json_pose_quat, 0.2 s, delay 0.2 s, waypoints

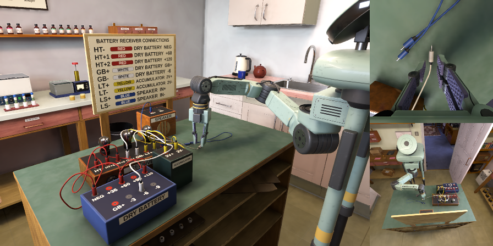R 634 149 43, 0 0 -100, -91 -41 0, 24. Base. Camera -23 864 482, 68 -65 -35, -69 -73 1
{"arm": {"position": [0.634, 0.149, 0.043], "rotation": [0.000, 0.840, -0.543, -0.001], "gripper": 0.024}, "base": [0.000, 0.000, 0.000]}

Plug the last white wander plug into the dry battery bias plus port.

{"arm": {"position": [0.632, 0.153, 0.020], "rotation": [-0.004, 0.827, -0.561, 0.004], "gripper": 0.018}, "base": [0.000, 0.000, 0.001]}
